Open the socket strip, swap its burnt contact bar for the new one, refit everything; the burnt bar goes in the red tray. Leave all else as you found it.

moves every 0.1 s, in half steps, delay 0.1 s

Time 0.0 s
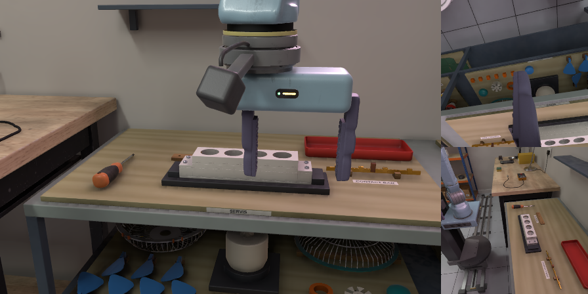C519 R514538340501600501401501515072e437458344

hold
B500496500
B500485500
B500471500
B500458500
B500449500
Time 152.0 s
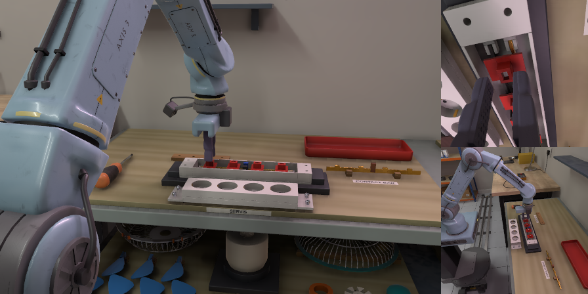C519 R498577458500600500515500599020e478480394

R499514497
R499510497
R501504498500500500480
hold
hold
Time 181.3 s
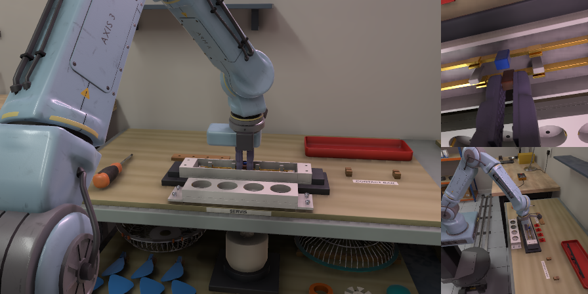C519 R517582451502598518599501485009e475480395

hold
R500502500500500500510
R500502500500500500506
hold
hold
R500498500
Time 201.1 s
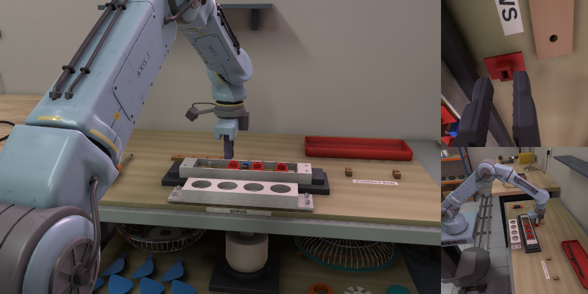C519 R508583476500600501515499599020e484495407

hold
R503508499
R503518499
R501520498
R499516497500502500500
R499510497
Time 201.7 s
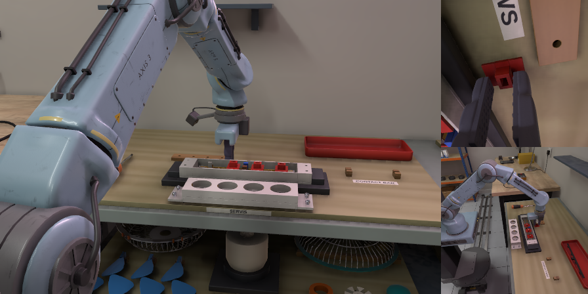C519 R508586475500600501515499599020e484497408

R499504497
hold
hold
R500500500500500500480
hold
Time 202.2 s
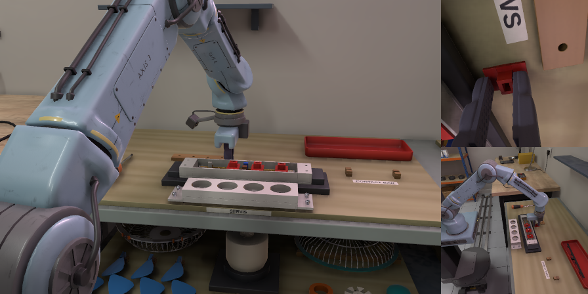C519 R508587475500600501516499599020e484497408

hold
hold
hold
hold
R500498500
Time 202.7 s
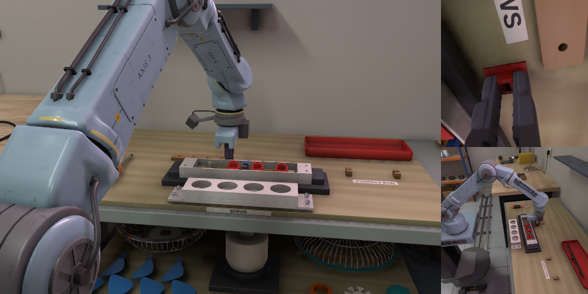C519 R508587475500600501516499599012e484496408

R500482500
R498462496
R486444476
R474440454
R463458436500498500500
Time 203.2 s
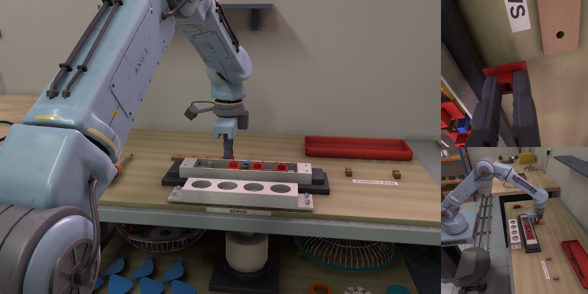C519 R506578471500600501516499599011e481488402

R459488432
R465504445
R478508466
R492508486
R499504495
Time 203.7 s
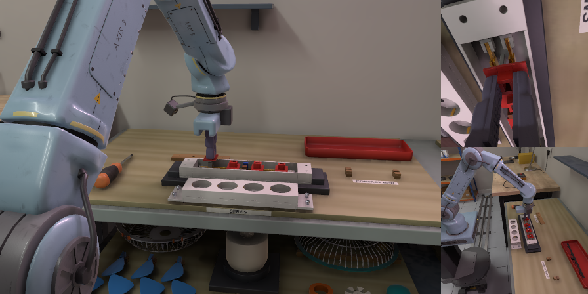C519 R498576458500600501515499599011e477479394

hold
hold
hold
R500502500
R500504500
R500508500
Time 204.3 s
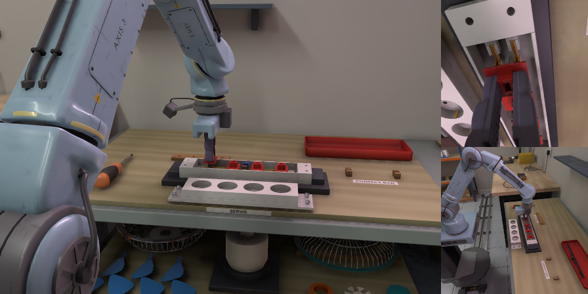C519 R498577458500600501515499599011e477480394

R500510500
R500510500
R500510500
R500510500
hold
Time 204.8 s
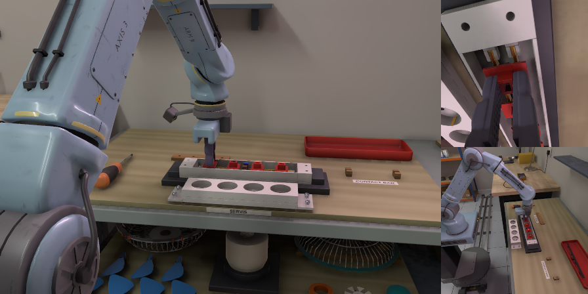C519 R498580458500600501515499599011e477481395

hold
hold
R500500500500500500510
R500500500500500500508
hold
hold
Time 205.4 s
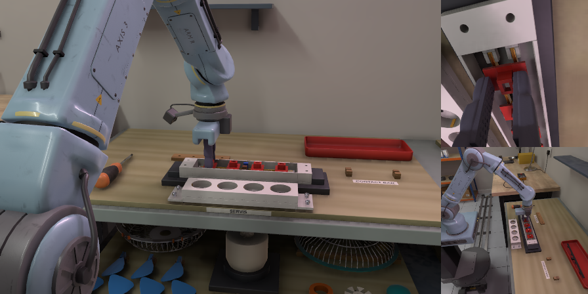C519 R498580458500600501515499599020e477481395

hold
R500498500
R502484501
R502466501
R517464480500500500540
R545480448500500500540
R564498427500500500540
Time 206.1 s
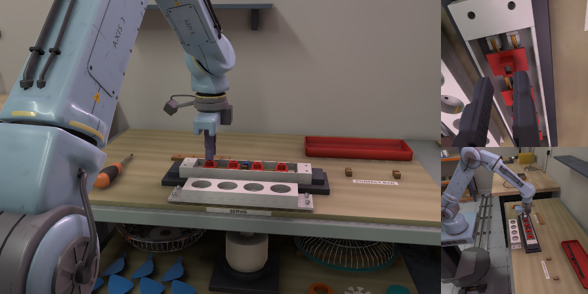C519 R501574455500600501515499599022e478477390

R565510422500500500540
R550520439
R531530463
R514528485e520508502
R503514495
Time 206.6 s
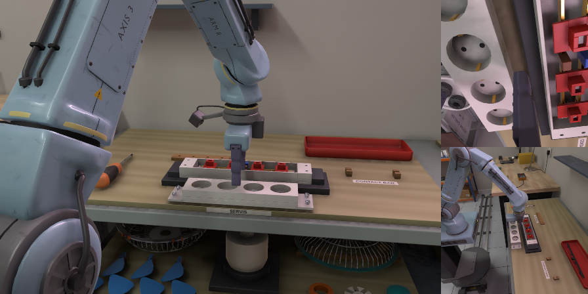C519 R514578439500600501515499599066e484475384

hold
hold
hold
R500512500
R500522500
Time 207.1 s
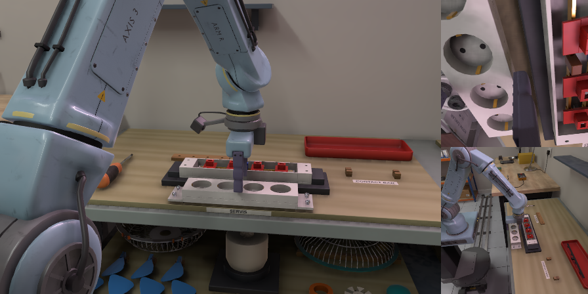C519 R514580439500600501515499599066e486475385

R500526500
R499520497
R499512495
R499504495
hold
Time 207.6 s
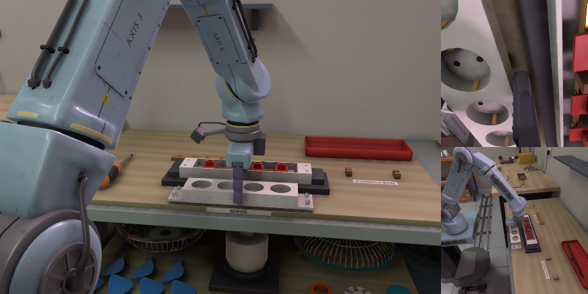C519 R514585438500600501515499599066e487477387

hold
R500500500500500500460
R500500500500500500460
R500500500500500500460
R500500500500500500460
R500500500500500500490
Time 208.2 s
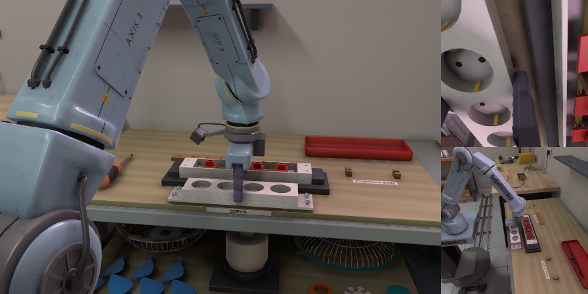C519 R514585438500600501515499599058e487477387

R500500500500500500490
R500500500500500500490
hold
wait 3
R500496500
R500490500
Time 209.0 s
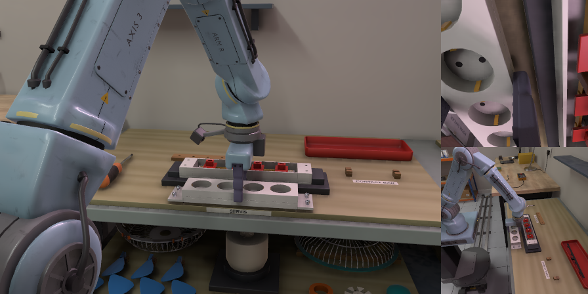C519 R514585438500600501515499599057e487477386

R502472501
R502454508
R506444534
R509444563
R512464586
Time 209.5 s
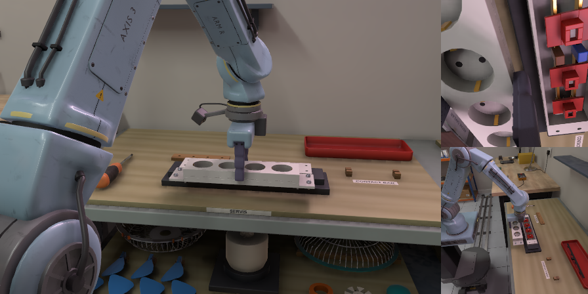C519 R515573445500600501515499599057e485475386

R512488593
R510512569
R505518538
R504512514
R501506505
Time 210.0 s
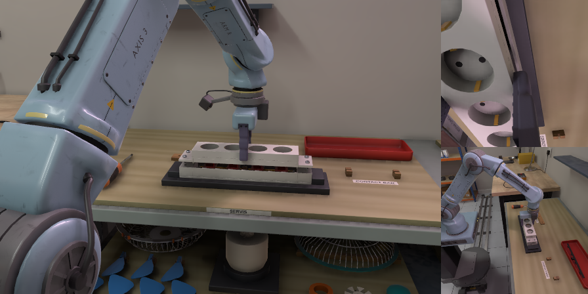C519 R517573460500600501515499599057e486484395

hold
hold
hold
R502500501
R504500505
R502500501
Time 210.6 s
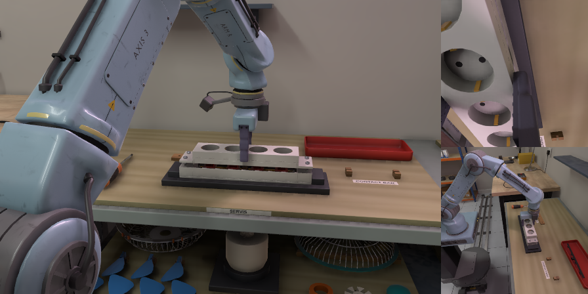C519 R518574461500600501515499599057e487485396

R498498496
R495498497
hold
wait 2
R497500501
hold
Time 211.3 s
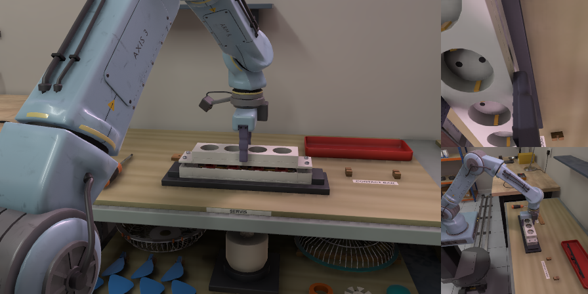C519 R517574461500600501515499599057e486484396

hold
R503498499
hold
hold
hold
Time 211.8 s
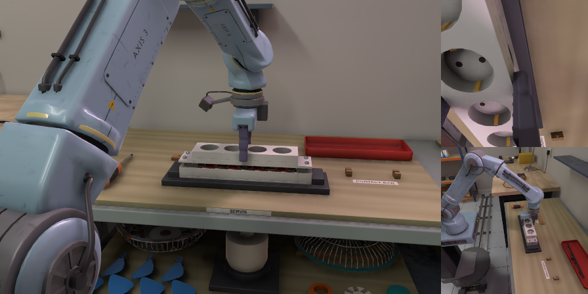C519 R517574461500600501515499599057e487484396

R500502500
R500506500
R500506500
R500506500
R500506500
R500506500
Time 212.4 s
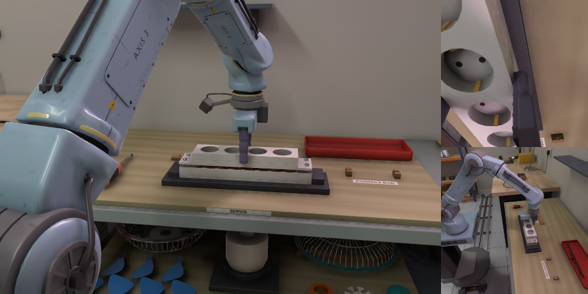C519 R517575461500600501515499599057e487485396

R500504500
R498504499
R500502500
hold
hold
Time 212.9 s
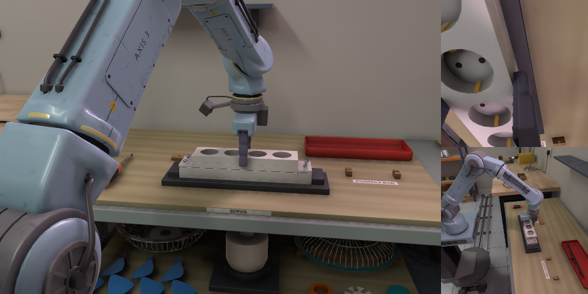C519 R517576461500600501515499599057e487485397

hold
R500502500
R501502498
hold
hold
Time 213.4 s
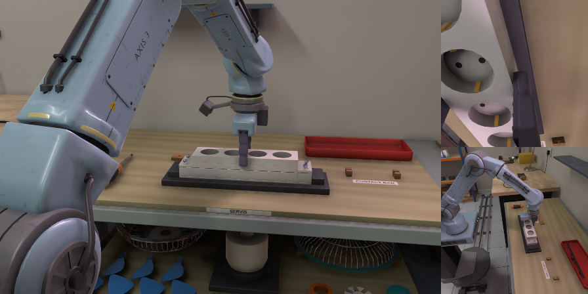C519 R517576461500600501515499599057e487485396

hold
hold
R500504500500500500510
R500504500500500500509
hold
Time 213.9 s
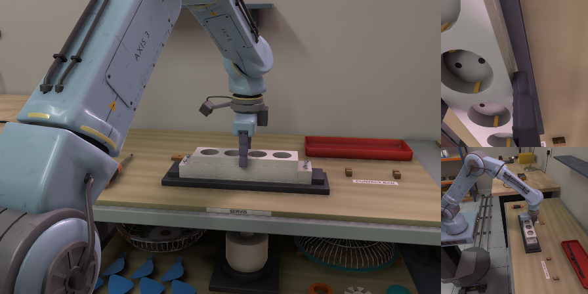C519 R517577461499600501515499599068e487485397

hold
R502498501
R502496504
R501484505
R499464502
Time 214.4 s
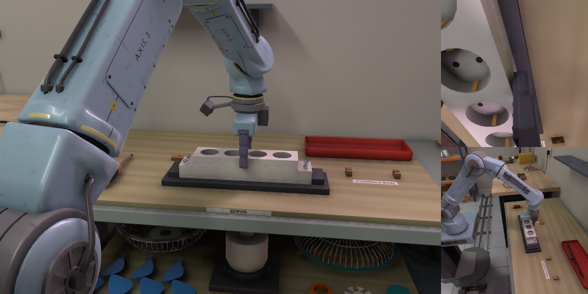C519 R518575461500600501515499599067e487485397

R473460495498494499500
R428476492498482499500
R392494490496462500483
R384498484493442500500
R382500483491428499500e464480486
